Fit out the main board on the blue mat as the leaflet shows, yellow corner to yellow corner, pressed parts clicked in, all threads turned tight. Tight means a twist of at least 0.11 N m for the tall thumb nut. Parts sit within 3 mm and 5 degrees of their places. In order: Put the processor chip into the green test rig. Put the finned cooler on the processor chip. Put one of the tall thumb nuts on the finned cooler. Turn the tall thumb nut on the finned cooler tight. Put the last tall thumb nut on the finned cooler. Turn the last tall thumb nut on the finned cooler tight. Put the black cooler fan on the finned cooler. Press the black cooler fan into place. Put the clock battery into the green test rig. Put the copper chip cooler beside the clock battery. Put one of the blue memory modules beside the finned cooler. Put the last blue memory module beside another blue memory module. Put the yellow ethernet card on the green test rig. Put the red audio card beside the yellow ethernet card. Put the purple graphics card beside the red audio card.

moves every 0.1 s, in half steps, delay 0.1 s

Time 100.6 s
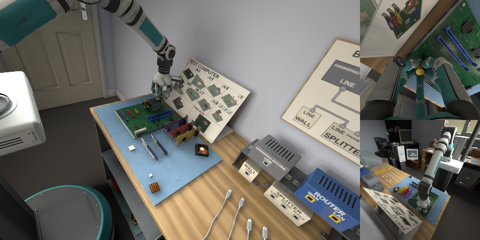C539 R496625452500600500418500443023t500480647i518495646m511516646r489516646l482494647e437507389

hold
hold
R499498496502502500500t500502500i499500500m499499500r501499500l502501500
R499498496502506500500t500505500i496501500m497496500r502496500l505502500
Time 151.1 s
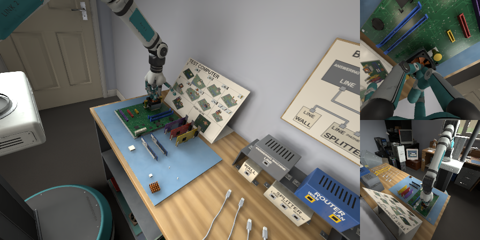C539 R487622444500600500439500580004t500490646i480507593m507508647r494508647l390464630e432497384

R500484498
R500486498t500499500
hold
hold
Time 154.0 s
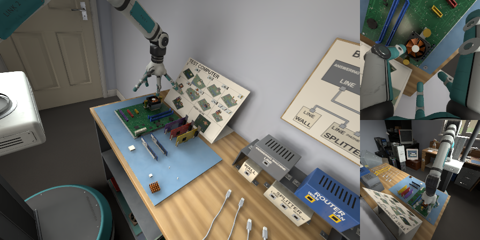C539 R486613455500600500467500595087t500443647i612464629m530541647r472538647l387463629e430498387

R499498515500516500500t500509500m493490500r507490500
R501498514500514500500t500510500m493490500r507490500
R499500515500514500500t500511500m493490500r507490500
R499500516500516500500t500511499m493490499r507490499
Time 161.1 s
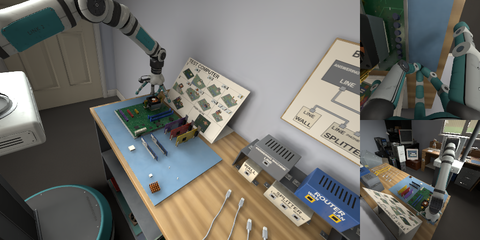C539 R485636472500600500520500598005t500490645i597469641m506508646r493509645l397466637e434520401

R501478496i495501503l506502504
R504458491500506500500i495501502l506502504
R511436477500520500500t500512492i496501502l505502503
R520424459500538500500l504501502
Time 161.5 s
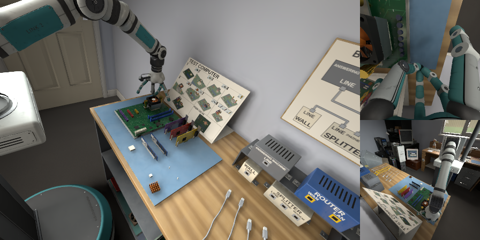C539 R486628470500600500527500596005t500490645i590470644m506508646r493509645l403469642e433515399

R533428434500560500500m493491493r507492494l503501502
R543444415500580500500t500511493l503501502
R551462405500590500500l503501501
R553480403500592500500l501500500
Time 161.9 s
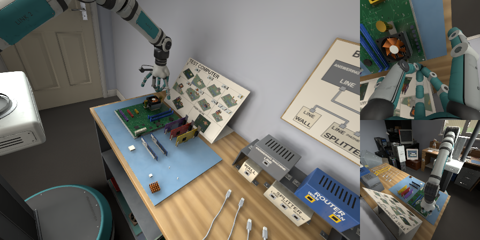C539 R495616454500600500572500569005t500490645i590471645m506508646r493509646l407470644e435503388

R553496401500594500500
R553508401500594500500l502501501
R553522403500594500500
R550538408500588500500
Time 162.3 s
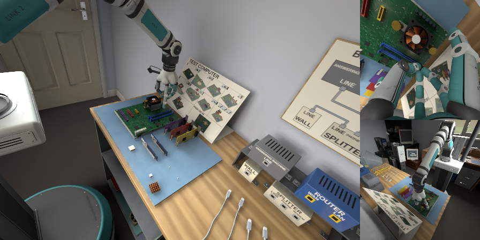C539 R505617436500600501599500515005t500490645i589471645m506508646r493509646l408470644e440500379

R541552422500574500500
R528558441500556500500
R516550468500532500500
R505536487500512498500
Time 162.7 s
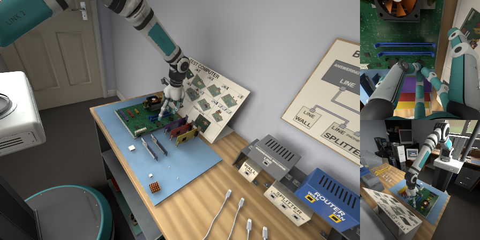C539 R513629422500600501594500466005t500490645i589471645m506508646r493509646l410471645e447504376

R501516496
R499504496500500500500
hold
hold
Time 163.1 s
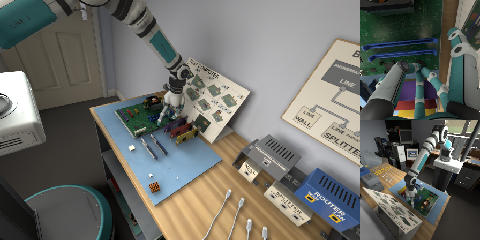C539 R514632421500600500593500463005t500490645i589471645m506508646r493509646l410471645e447506376

hold
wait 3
R500500500
R500502500
R498504498
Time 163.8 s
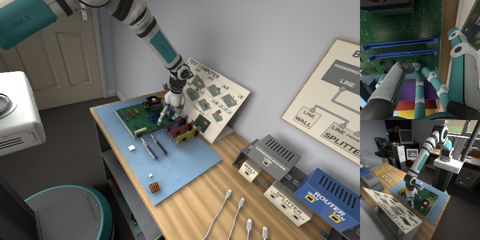C539 R514633421500600500593500464005t500490645i589471645m506508646r493509646l410471645e448506376

R498504498
R500506498
R500506498
hold
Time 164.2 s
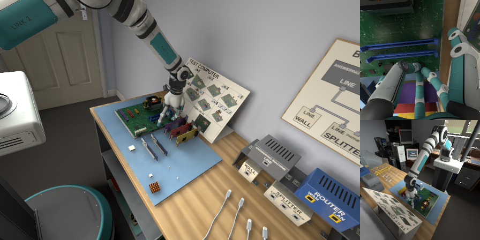C539 R514634421500600500593500464005t500490645i589471645m506508646r493508645l410471645e448507377

hold
R497508497
R497512497
R497516497t500513492m493491493r507492493l501500500
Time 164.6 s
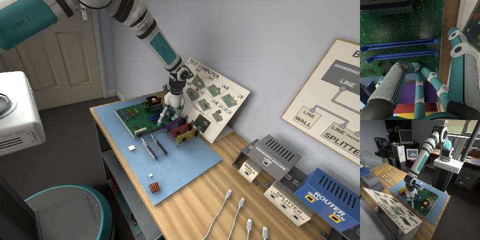C539 R514634421501600501593500464005t500489645i589471645m506508646r493508645l410471645e448507377

R495522495498500500500
R495526495m493490493r508491493
R493528495t500515490m492490492r509490492
R493530495t500517489m491488491r510489491
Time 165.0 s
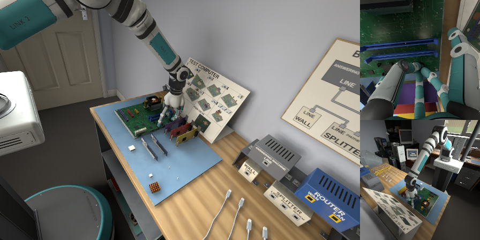C539 R514634421502600501593499464005t500489646i589471645m506508645r493508645l411471645e448507377

R495526495
R495514497t500518488m490487490r511488490
R497502497
R497500497
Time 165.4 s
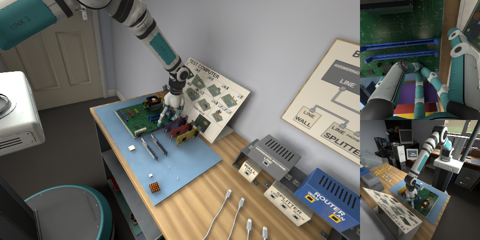C539 R514634421501600500593499464005t500489646i589471645m506508645r493508645l411471645e448507377

hold
hold
Rt500516489i502500499m491489491r509490491l497499499
Rt500508495i510497494m496495496r505496496l489496494
Rt500498499i518495489m502503500r499503500l485495491
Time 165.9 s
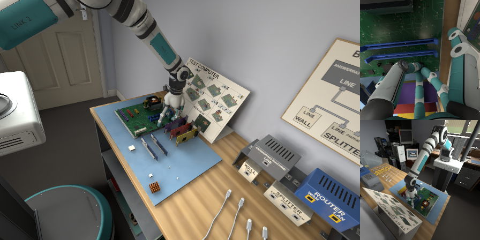C539 R514634421501600500593499464005t500489646i592470644m506508645r493508645l408470644e448507377

Rt500494501i517495489m504506502r497506502l484495489
Rt500493501i512496492m504507502r497507502l485495489
Rt500494502i508497494m504507503r498505502l489497491
Rt500498501i506498495m504507503r499502501
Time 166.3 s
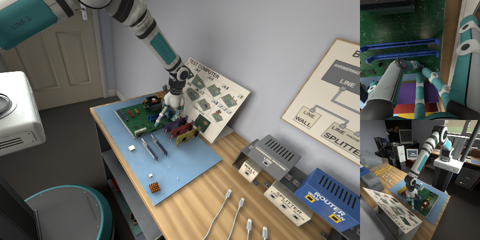C539 R513634421500600500593499464015t500483646i610465632m508510644r490514646l389464631e448507377

Rm504507503
R502500500m504508504
Rm505508504l498499498
Rm505509505l498499498
R502492498t500497500m508513505r498503500
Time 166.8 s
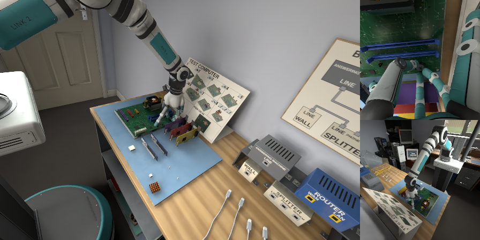C539 R513634421500600500593500464016t500483647i613464629m508511644r490514647l391465633e448507377

R502476498t500493500m511517505r496506500l496499496
R499456488500506500500t500490500m511515502r494508500
R496438472500512500500t500490500m505506499r493509500
R492432442500524500500t500493500m501500498r495506500
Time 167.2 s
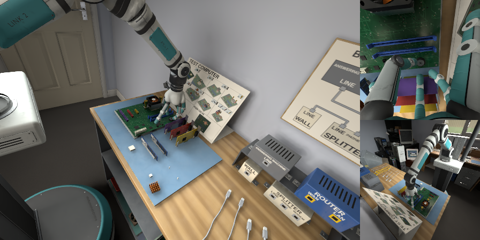C539 R513626419500600500592499460041t500473647i613464629m519527648r485521647l391465633e445501374

R490436412500540500500
R487448388500550500500m499498499
R484464377500554500500
R485478370500558502500
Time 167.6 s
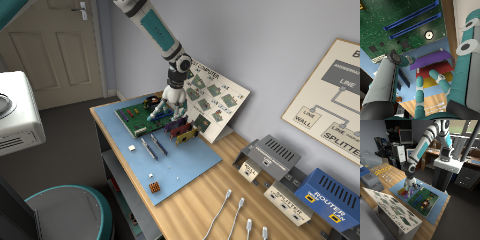C539 R511615397501600500573499432045t500470647i613464629m518525647r482524647l391465633e439489361

R484488368500560502500
R484496368498560500500
R483502371498558500500
R483510371498558500500
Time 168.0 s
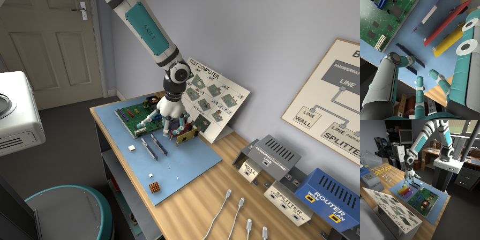C539 R508614369500600500537500407045t500470647i613464629m518525647r482524647l391465633e435482349

R483518371498558500500
R483526373498558500500
R484534375500556500500
R486544386500552500500
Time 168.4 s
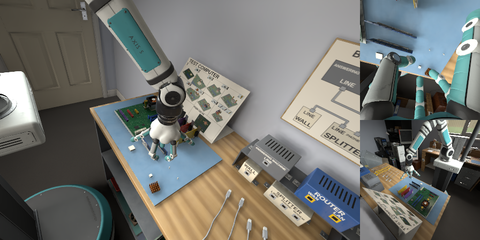C539 R505620342500600501494501400045t500470647i613464629m518525647r482524647l391465633e436482338

R488552404498542500500
R490552433498530500500
R493544465498516498500
R497528486498506498500
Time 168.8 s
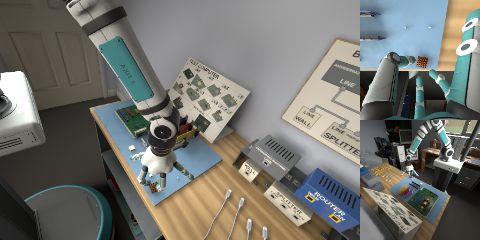C539 R503630327500600500471500404045t500470647i613464629m518525647r482524647l391465633e442486331

hold
hold
hold
hold
hold
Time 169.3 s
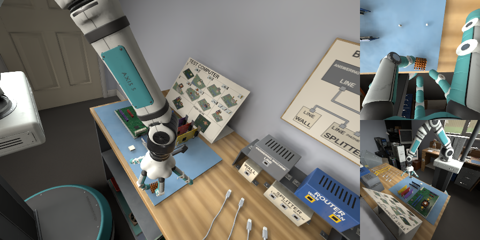C539 R503632327500600500470500405045t500470647i613464629m518525647r482524647l391465633e443487331

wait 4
R496500501
hold
hold
R498498500
hold
hold
R498502500
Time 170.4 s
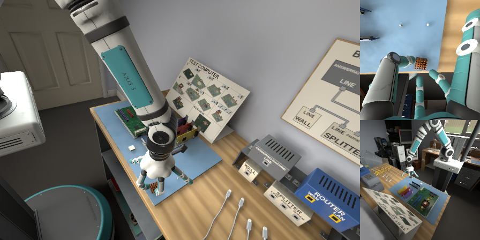C539 R503632327500600500470500404045t500470647i613464629m518525647r482524647l391465633e443487331

R500508500
R500510500
R498510500
R498510500
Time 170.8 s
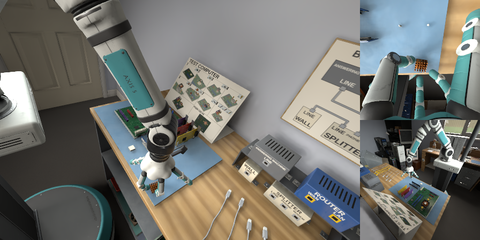C539 R503634327500600500470500404045t500470647i613464629m518525647r482524647l391465633e444488331

R498510500
R498510498
R498510498
R498508498
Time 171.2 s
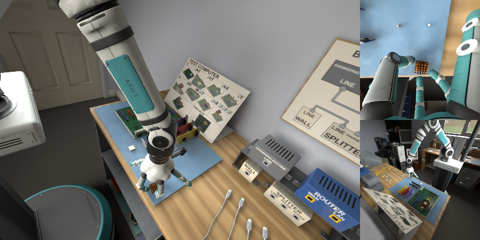C539 R503637327500600500470500404045t500470647i613464629m518525647r482524647l391465633e446490331

R498504500
R498502500
hold
hold
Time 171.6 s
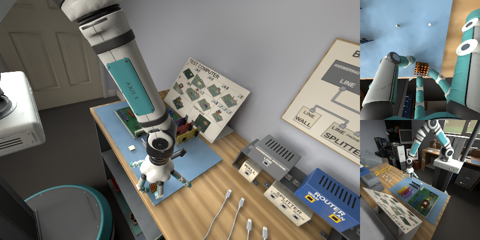C539 R503638327500600500470500404045t500470647i613464629m518525647r482524647l391465633e447490331

Rt500501500m500499500l496498496
Rt500504500m498496500r503497500
Rt500506500m497495500r503496500
Rr503496500l497499497
Rt500506500m496495500r503496500
Rt500505500m496495500r503496500
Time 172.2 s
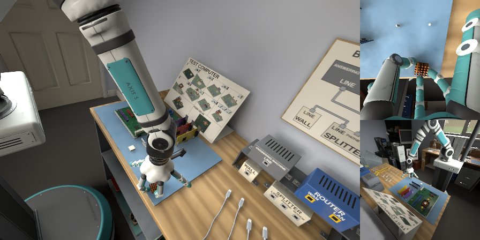C539 R503638327500600500470500404035t500475647i613464629m516521647r485521647l390464631e447490331

Rt500501500m499499500r503496500
Rt500505497m497496497r502497498
Rt500511494i497501503m494492494r506493495l501500500
Rt500516492i494502505m491488493r508490493l504501503
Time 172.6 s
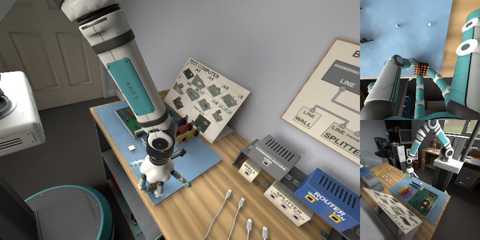C539 R503638327500600500470500404031t500477647i613464629m515520647r486519647l390464632e447490331

Rt500512494i494502506m493491495r506492495l506502505
Ri494502505l505502504
Ri494502505l503501502
Ri494502505
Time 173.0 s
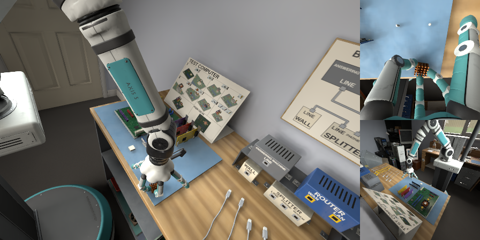C539 R503638327500600500470500404031t500478646i605466636m514520647r486519646l400467640e447490331

Ri494502505
Rl498500499
R498488502
R497474507500498500500
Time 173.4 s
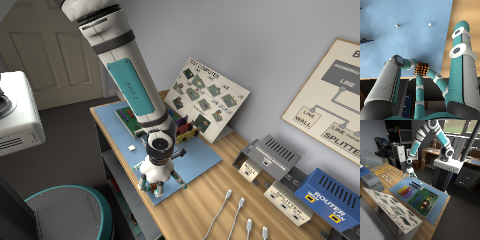C539 R503637327500600500470500404031t500478646i600468640m514520647r486519646l402468641e446490331

R496460528
R495448554500496500500
R495442583500494500500
R493444604500492500500
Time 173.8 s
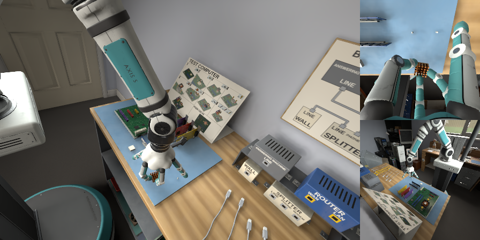C539 R502626341500600499474499404031t500478646i600468640m514520647r486519646l400468640e440484337

R492450614502492500500t500512494m493490495r508492495
R490454619502492502500t500513493m492488494r508491494
R491460621502492502500t500515492m492487493r509490493
R492466624502490500500t500516492m491487493r509489493
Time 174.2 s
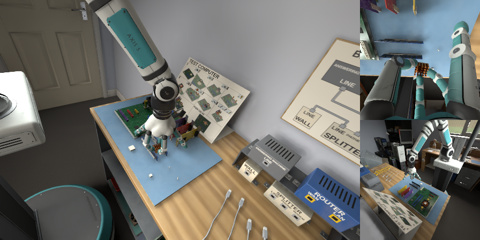C539 R501618363500600500479500402030t500478646i600468640m515519647r486519646l400468640e433480347

R492474624502490500500
R492482624502492500500
R491494622502492502500
R493506622502490502500
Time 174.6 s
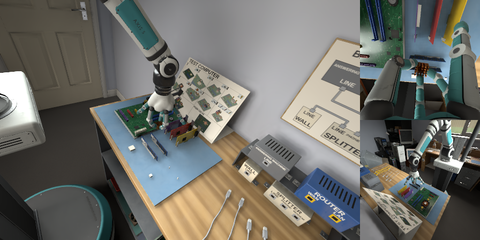C539 R499614390500600500486500401030t500478646i600468640m515519647r487519646l400468640e432482357

R494522606500492500500
R493538581502494500500
R495552552
R498562527502498500500
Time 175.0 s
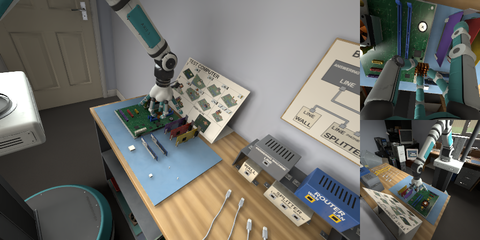C539 R497622409500600500490500400030t500478646i600468640m515519647r487519646l400468640e436489368

R500556510
R500542500
R499522496
Rt500510495m492491495r506493496l501500500
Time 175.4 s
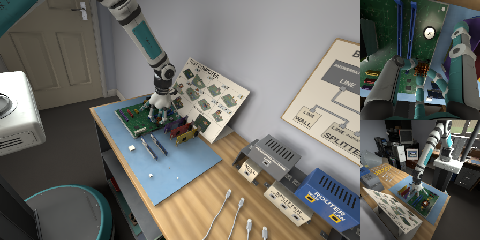C539 R498631410500600500491500400030t500478646i600468640m515519647r487519646l400468640e440494371

hold
R500498498
Rt500511495r507493496l503501502
Rm493490495l505501503
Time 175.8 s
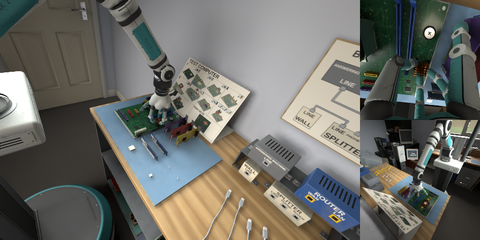C539 R497631410500600500491500400030t500478646i600468640m514520647r486519646l402468641e440494371

hold
hold
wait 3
R501498496
hold
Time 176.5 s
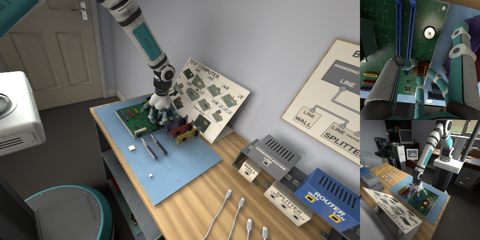C539 R498631410500600500491500400031t500478646i600468640m515520647r486519646l406469643e440494371

R500498498
hold
hold
hold
R500502498500502498500
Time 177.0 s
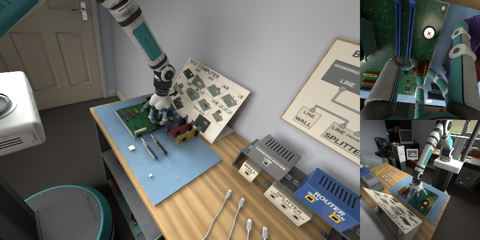C539 R498631410500600500491500400031t500478646i600468640m515520647r486519646l406469643e440494371

R498504498
R498508498
R500508498
R500508498
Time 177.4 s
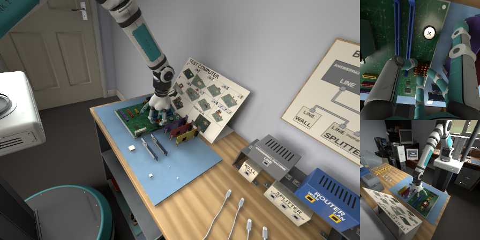C539 R498633410501600500490500401031t500478646i600468640m515520647r487519646l406469643e440495372

R500504498
Rm492490494l501501500
Rt500513493m491488493r508491495
Rt500515492m490487492r509490494l501501500
Rl503501501
R499504496
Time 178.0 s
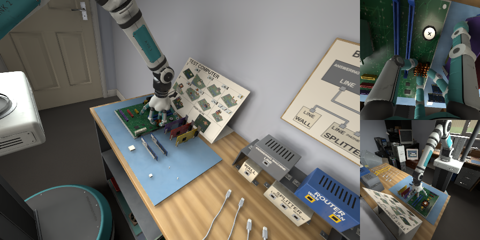C539 R498634410501600500490500401030t500478646i600468640m514519647r487519646l408470644e441495372

R497510497l503501501
R497516497
R495520495500500500500
R495522495
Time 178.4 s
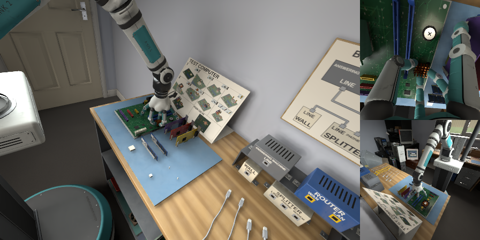C539 R498634410502600500490500400030t500479646i600468640m514519646r487519646l411471645e441495372

Rt500515492r508489494
R497512495
R499500496
R500496498
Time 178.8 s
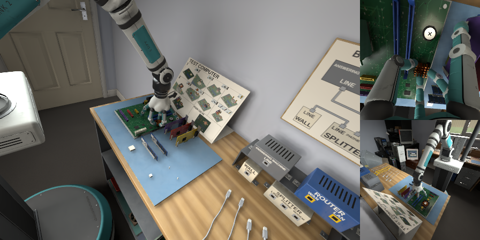C539 R498634410501600500490500400030t500478646i600468640m514519646r486518646l411471645e441495372

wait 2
Rt500513494m492490495r507491495
Rt500506498m496495498r503496498
Rt500500499m500499500r500500501
Rt500500499m500500499r500501500
Rt500500499m500501499
Rt500500499m500501499r500501499
R500498498t500498500i501500499m501501500r499501500l498499499
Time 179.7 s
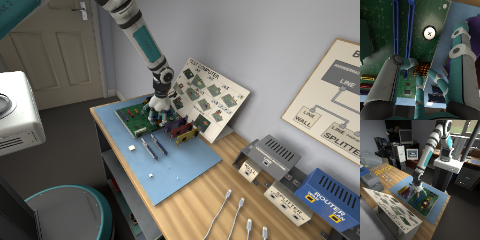C539 R498634410501600500490500400034t500476646i600468640m516521646r485520646l411471645e441495372

Rm501502500r498502500
Rt500498500
Ri504499497m500501500r499501500l494498497
Rt500499500i508497494r500501500l486496492
Ri509496492r500501500l484495490
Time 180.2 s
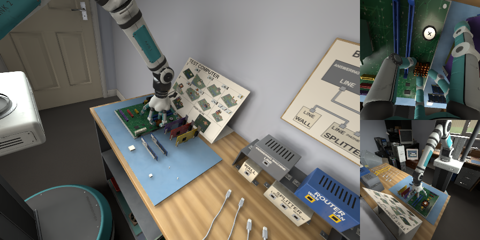C539 R498634410501600500490500401038t500474646i602468639m516522646r484522646l407470643e441495372

Rt500499500i508497493l485495490
Rt500499501i507498494l488496491
R500490498t500502500m498498500r502497500
R500478498t500506500m496495500r504494500
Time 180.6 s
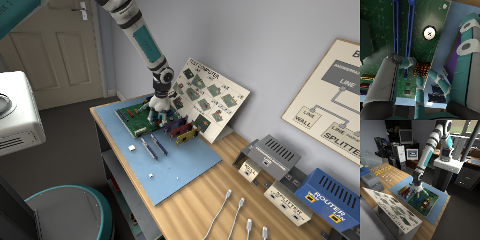C539 R498634410501600500490500401039t500473646i612464630m516522646r484522646l389464631e440495372

R499458496t500510500m494492500r506492500
R499440494500502500500t500502500m500499500r500499500
R500432482500512500500t500505498i498500501m497496498r503496498l501500500
R503438465500522500500t500501500i499500500m499499500r501499500l499500499
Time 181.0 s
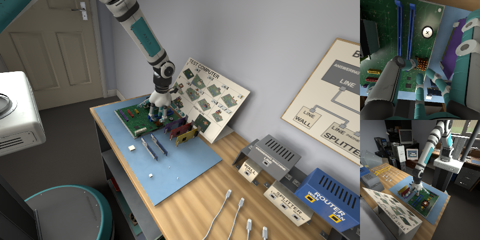C539 R498624409501600500489500401026t500479646i613464629m513517646r488517646l388464630e435489368

R506452441500536500500t500503501m498497501r503497501
R508470421500552502500t500502501r502498501l497499497
R508494404498564502500t500500501m500499500r500499500
R508516394498568502500t500507497i500500501m496494497r504494497l499499499
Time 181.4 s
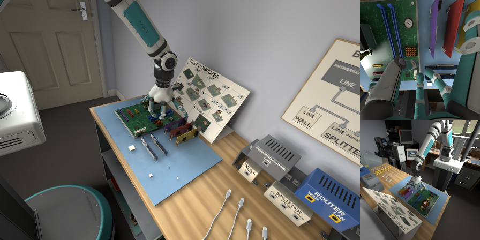C539 R499616396501600500458500409020t500482646i612464629m511515647r490514647l389464631e433483359

R508536402498562502500t500501500i501500500m499498500r501499500l498499498
R508548421500552500500t500505498i499500501m497496498r503496498
R503548448500534500500t500508496i495502504m495494496r505494496l502501501
R500538473500516500500t500499501i500500499m500501501r499501501l498500498
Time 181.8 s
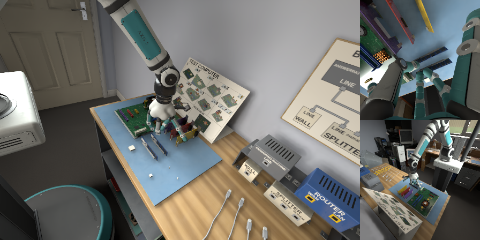C539 R501624377499600500424500435012t500486645i612464630m509512645r492511645l389464631e438485354

R500524490498506500500t500496502i502499498l497499497
R499510496l498499498
Ri501499499l497499497
Rl496499496
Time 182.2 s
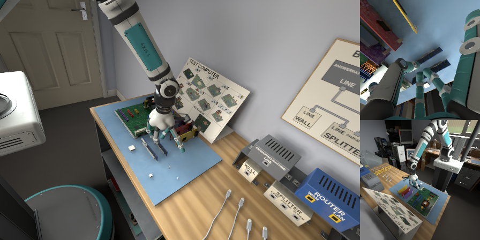C539 R501628375499600499421499438015t500484646i613463629m509513647r491512647l390464632e440487354

Rl496499496
hold
Ri501500500
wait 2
R500510500
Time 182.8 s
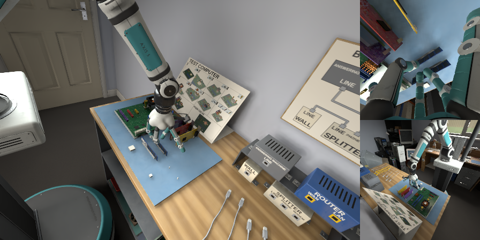C539 R501628375499600499422499438016t500484646i613463629m509513647r491513647l390465632e440487354

R500524500
R498528500
R498522498
R500510498502500498500
